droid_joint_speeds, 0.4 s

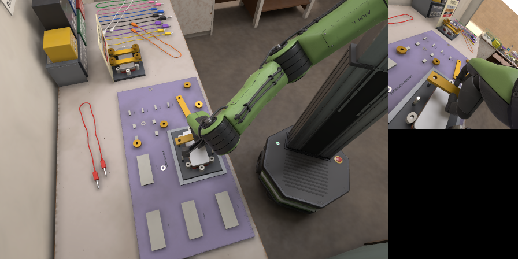R joints 28 41 58 -111 115, 399 -587 80, -3 -2 -100, -79 -61 4, 8, tips 18 31 106, 18 64 108, 7 44 63, -10 42 56. Torso joints 804. Base. Camera 739 -486 728, -49 -15 -86, -30 95 1

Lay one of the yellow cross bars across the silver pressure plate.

[0.05, -0.01, -0.19, 0.08, 0.08, 1.00, 0.000, 0.000, 0.000, 0.000, 0.000, 0.000, 0.000, 0.000, 0.000, 0.000, 0.000, 0.000, 0.000, 0.000, 0.000, 0.000]
